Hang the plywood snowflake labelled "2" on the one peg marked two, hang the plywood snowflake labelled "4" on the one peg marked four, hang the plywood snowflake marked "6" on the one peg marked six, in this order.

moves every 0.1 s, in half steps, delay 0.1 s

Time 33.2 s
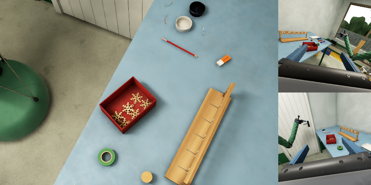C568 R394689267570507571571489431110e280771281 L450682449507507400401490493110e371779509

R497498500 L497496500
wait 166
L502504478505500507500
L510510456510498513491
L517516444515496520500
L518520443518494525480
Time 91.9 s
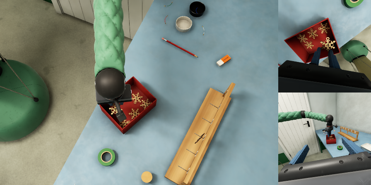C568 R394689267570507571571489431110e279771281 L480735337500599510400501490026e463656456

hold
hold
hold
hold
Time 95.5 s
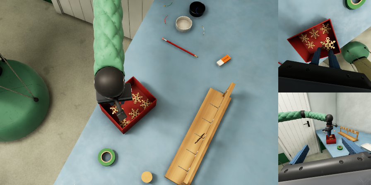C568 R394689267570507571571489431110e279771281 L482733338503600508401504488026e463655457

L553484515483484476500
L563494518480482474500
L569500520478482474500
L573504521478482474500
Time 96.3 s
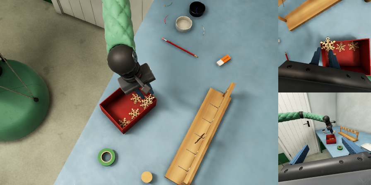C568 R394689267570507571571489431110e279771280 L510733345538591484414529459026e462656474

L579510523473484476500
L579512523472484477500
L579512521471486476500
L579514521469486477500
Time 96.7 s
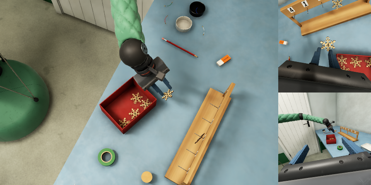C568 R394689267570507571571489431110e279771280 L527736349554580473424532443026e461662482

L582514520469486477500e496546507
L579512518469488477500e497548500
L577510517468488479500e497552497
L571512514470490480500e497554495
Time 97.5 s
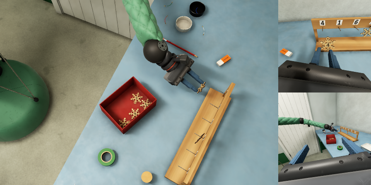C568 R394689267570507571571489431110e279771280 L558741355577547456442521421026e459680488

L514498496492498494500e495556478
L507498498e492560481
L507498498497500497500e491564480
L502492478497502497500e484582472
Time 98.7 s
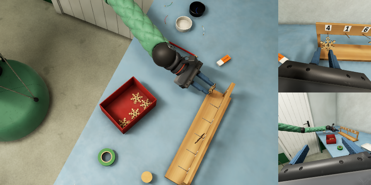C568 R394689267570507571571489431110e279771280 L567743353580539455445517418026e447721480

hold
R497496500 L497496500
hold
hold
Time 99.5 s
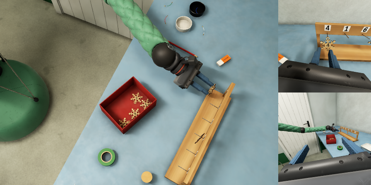C568 R394689267570507571571489431110e279771280 L567743353580539455445517418026e447722480

hold
hold
hold
hold
L497496500
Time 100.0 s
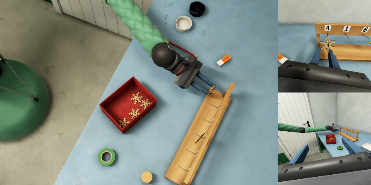C568 R394689267570507571571489431110e279771280 L567743353580539455445517418026e447722480

hold
hold
hold
hold
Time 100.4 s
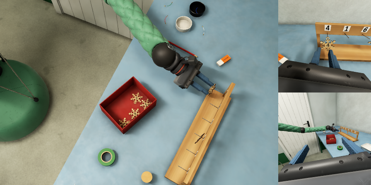C568 R394689267570507571571489431110e279771280 L567743353580539455445517418026e447722480

hold
hold
hold
hold
hold
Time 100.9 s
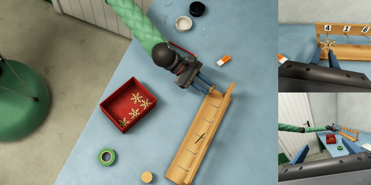C568 R394689267570507571571489431110e279771280 L567743353580539455445517418026e447722480

hold
hold
hold
hold
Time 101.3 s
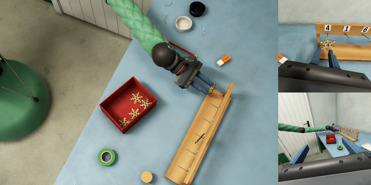C568 R394689267570507571571489431110e279771280 L567743353580539455445517418026e447722480

hold
hold
hold
hold
hold
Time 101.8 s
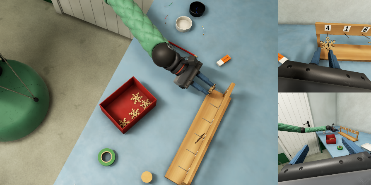C568 R394689267570507571571489431110e279771280 L567743353580539455445517418026e447722480

hold
hold
hold
hold
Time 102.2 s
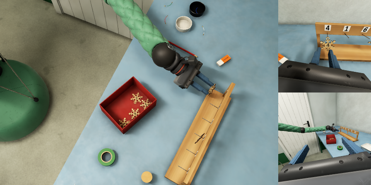C568 R394689267570507571571489431110e279771280 L567743353580539455445517418026e447722480

hold
hold
hold
hold
hold
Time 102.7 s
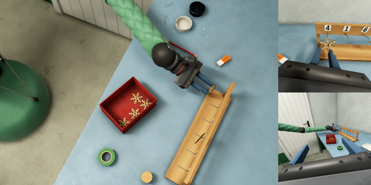C568 R394689267570507571571489431110e279771280 L567743353580539455445517418026e447722480

hold
hold
hold
L503498497
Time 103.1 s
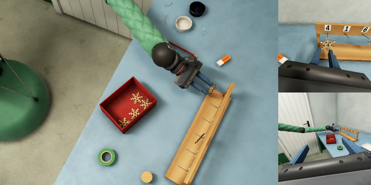C568 R394689267570507571571489431110e279771280 L567743353580539455445517418026e447722480

L507498495
L505498494
L504498495
L504496498
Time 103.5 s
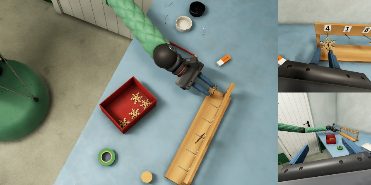C568 R394689267570507571571489431110e279771280 L568743352580539455445517418026e447722479

L505496497
L507496495
L505498494
L508498494
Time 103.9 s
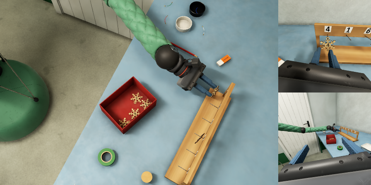C568 R394689267570507571571489431110e279771280 L570743351580539455445517418026e448721477

L509500492
L509498492
L507498495
L505498497
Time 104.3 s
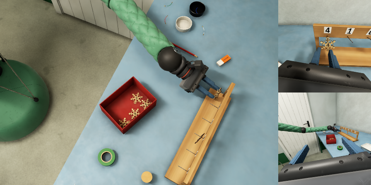C568 R394689267570507571571489431110e279771280 L572744349580539455445517418026e448721474

L504496498
hold
hold
hold
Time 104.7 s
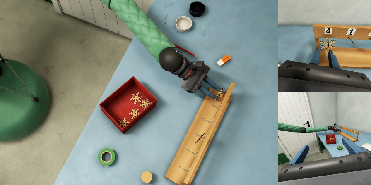C568 R394689267570507571571489431110e279771280 L573744349580539455445517418026e449721472

L497496500
hold
hold
hold
hold
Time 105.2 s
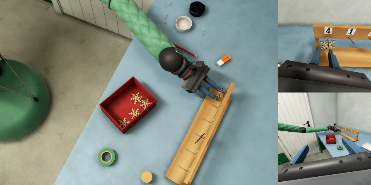C568 R394689267570507571571489431110e279771280 L573744349580539455445517418026e449721472

hold
hold
hold
hold
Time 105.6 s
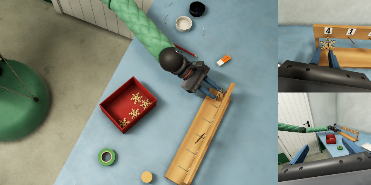C568 R394689267570507571571489431110e279771280 L573744349580539455445517418026e449721472

hold
hold
hold
hold
hold
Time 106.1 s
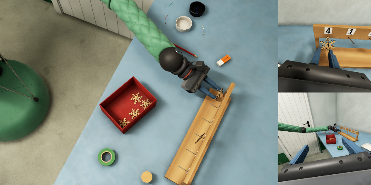C568 R394689267570507571571489431110e279771280 L573744349580539455445517418026e449721472

hold
hold
hold
hold
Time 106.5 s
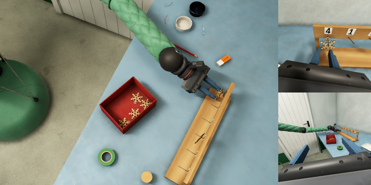C568 R394689267570507571571489431110e279771280 L573744349580539455445517418026e449721472

hold
hold
hold
hold
hold
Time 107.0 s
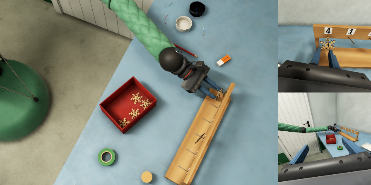C568 R394689267570507571571489431110e279771280 L573744349580539455445517418026e449721472

hold
hold
hold
hold
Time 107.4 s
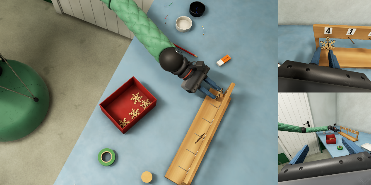C568 R394689267570507571571489431110e279771280 L573744349580539455445517418026e449721472

hold
hold
hold
hold
hold
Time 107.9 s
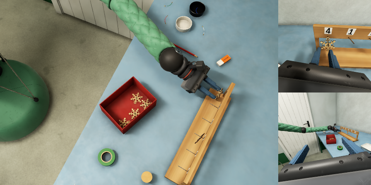C568 R394689267570507571571489431110e279771280 L573744349580539455445517418026e449721472

hold
hold
hold
hold
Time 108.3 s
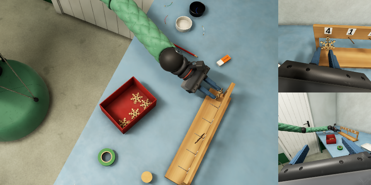C568 R394689267570507571571489431110e279771280 L573744349580539455445517418026e449721472

hold
hold
hold
hold
hold
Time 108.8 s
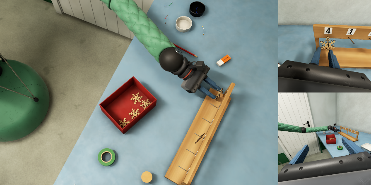C568 R394689267570507571571489431110e279771280 L573744349580539455445517418026e449721472

hold
L497496500500500500510
hold
hold
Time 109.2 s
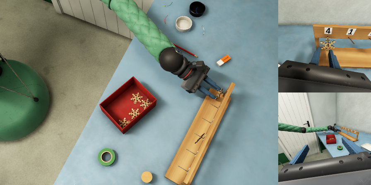C568 R394689267570507571571489431110e279771280 L573744349580539455445517418035e449721472

hold
L494494501
L490492502
L482490509
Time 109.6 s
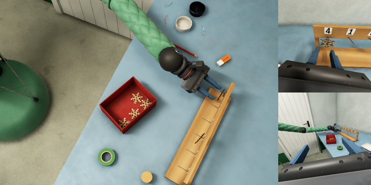C568 R394689267570507571571489431110e279771280 L573744349580539455445517418036e449721473

L472486516
L459482518500500503500
L445480517505500509500e501486527
L436480512509498518500e508474522
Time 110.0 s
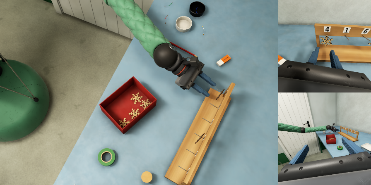C568 R394689267570507571571489431110e279771280 L566742352579541455445517418036e447721478

L429484504511498527500
L424488495515498533500
L424488489515498535500
L422488485516498537497
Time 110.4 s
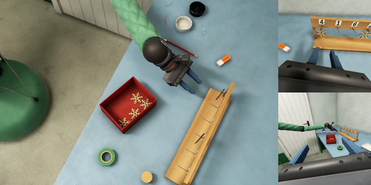C568 R394689267570507571571489431110e279771280 L552739353571559460443513419036e449716484

L422488485516498537500
L423488483518496535500
L424488482516496534500
L423490481516496534500
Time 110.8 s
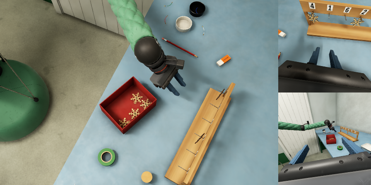C568 R394689267570507571571489431110e279771280 L536738350554579470442508419033e451711481

L423490481518496535500
L423490481518496535500
L424488479518496535500
L423492481518496535500
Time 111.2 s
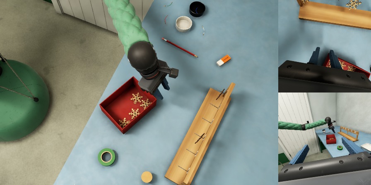C568 R394689267570507571571489431110e279771280 L521736346534592481443504418033e454709473

L426492480517496532500
L427494482517496532500
L427494482519496534500
L431496483519496534500e508480442
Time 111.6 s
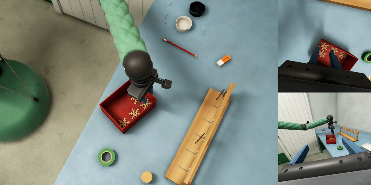C568 R394689267570507571571489431110e279771280 L506736343512599494445501416033e455708463

L437498485517496530500e512466450
L446502490516496528500e511464458
L454506490514496524500e509470461
L462510492512496520500e508472465
